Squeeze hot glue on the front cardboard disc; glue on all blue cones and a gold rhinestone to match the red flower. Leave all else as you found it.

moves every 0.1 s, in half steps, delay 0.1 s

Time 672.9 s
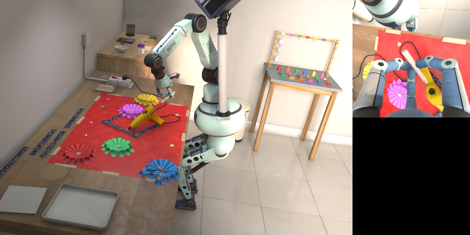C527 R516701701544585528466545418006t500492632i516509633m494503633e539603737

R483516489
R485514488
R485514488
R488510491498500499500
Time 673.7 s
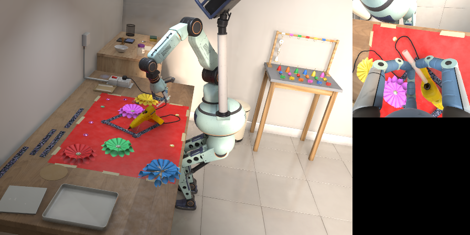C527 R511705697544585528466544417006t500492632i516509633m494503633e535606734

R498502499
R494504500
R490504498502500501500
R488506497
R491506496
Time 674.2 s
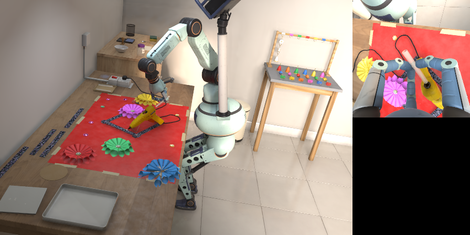C527 R509706697544585528466545418006t500492632i516509633m494503633e533608733

R494504498
R496502499
hold
hold
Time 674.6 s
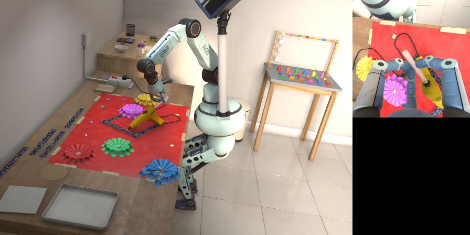C527 R508707697544585528466545418006t500492632i516509633m494503633e533608732

hold
R500498500
hold
R498500499
R496502499
R496502499
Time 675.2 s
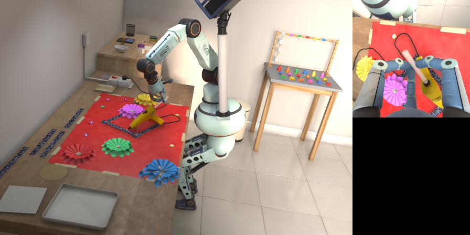C527 R508707696544585528466545418006t500492632i516509633m494503633e533609732

R496502499
R496502499
R496502499
R497502497
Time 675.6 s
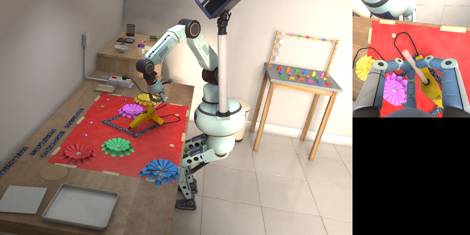C527 R507707696544585528466545418006t500492632i516509633m494503633e532609732

R497504497
hold
R500500500
hold
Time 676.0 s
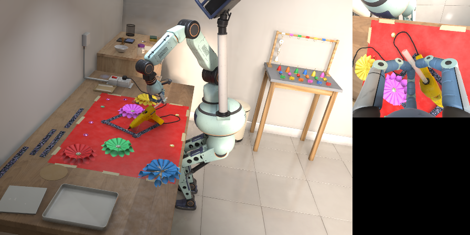C527 R506708696544585528466545418006t500492632i516509633m494503633e532609731

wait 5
R502500501
R504500501
hold
R503502499
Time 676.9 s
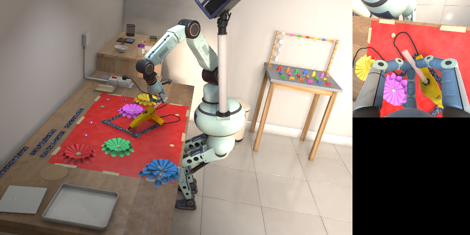C527 R507708696544585528466545418006t500493632i516509633m494503633e532609731

R501502498
R498502499
R496502499
R496502499
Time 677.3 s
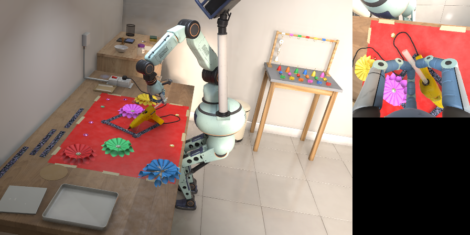C527 R507708696544585528466545418006t500493632i516509633m494503633e532610731

R496502499
R496502499
R497504497
R497504497
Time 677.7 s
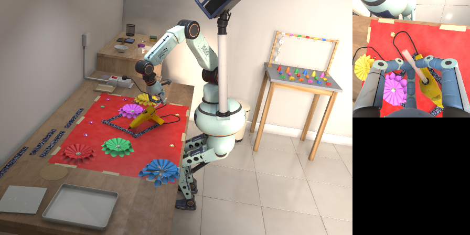C527 R506709695544585528466545418006t500493632i516509633m494503633e531610731

R495502496
R494502498
R502500501
hold
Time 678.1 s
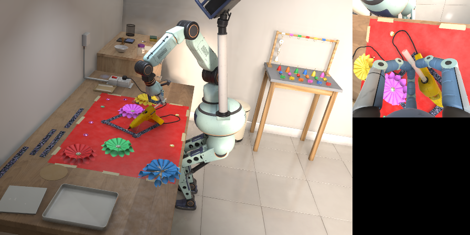C527 R505709695544585528466545418006t500493632i516509633m494503633e531611730

hold
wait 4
R498500499
R496502499
R494504498
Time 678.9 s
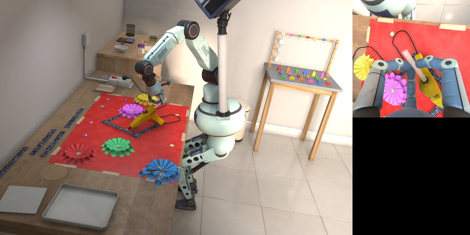C527 R505709695544585528466545418006t500493632i516509633m494503633e531611730

R494504498
R495504496
R493506495
R493506495
